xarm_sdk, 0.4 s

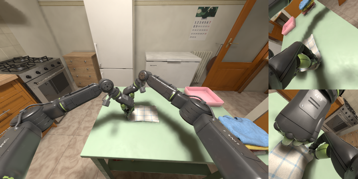R 571 51 869, 1 -2 -100, 1 100 -2, 0, tips 16 38 125, 22 50 126, 7 51 126, -13 47 122, -28 49 109. L 471 52 868, -1 2 -100, -5 100 2, 0, tips 14 -43 125, 21 -49 125, 5 -52 126, -12 -47 122, -28 -48 109. Base. Camera 111 4 1308, 81 2 -58, 2 -100 0
right.set_servo_cartesian([571.2, 51.5, 868.7, -179.0, 0.6, 179.2])
right.set_gripper_position(0)
right.move_thumb(15.7, 38.5, 125.0)
right.move_index(21.7, 50.5, 125.7)
right.move_middle(6.9, 50.8, 125.9)
right.move_ring(-12.7, 46.9, 121.8)
right.move_little(-27.7, 48.7, 109.4)
left.set_servo_cartesian([470.8, 52.4, 868.3, 178.7, -0.5, -177.0])
left.set_gripper_position(0)
left.move_thumb(14.1, -43.1, 124.7)
left.move_index(21.4, -49.1, 125.3)
left.move_middle(5.0, -51.6, 126.3)
left.move_ring(-12.3, -46.9, 121.9)
left.move_little(-27.9, -48.5, 109.2)
base.move(0.0, 0.0, 0.0)

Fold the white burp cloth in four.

right.set_servo_cartesian([571.9, 12.0, 883.6, -178.6, 0.6, 178.9])
right.move_thumb(20.9, 81.9, 99.4)
right.move_index(18.1, 25.5, 112.7)
right.move_middle(4.9, 38.0, 118.7)
right.move_ring(-12.7, 46.8, 121.8)
right.move_little(-27.8, 48.9, 109.4)
left.set_servo_cartesian([471.2, 12.9, 883.1, 178.8, 0.0, -177.1])
left.move_thumb(20.6, -85.0, 99.7)
left.move_index(18.6, -26.2, 113.5)
left.move_middle(5.0, -37.6, 118.8)
left.move_ring(-12.3, -47.4, 121.7)
left.move_little(-27.7, -49.2, 109.2)
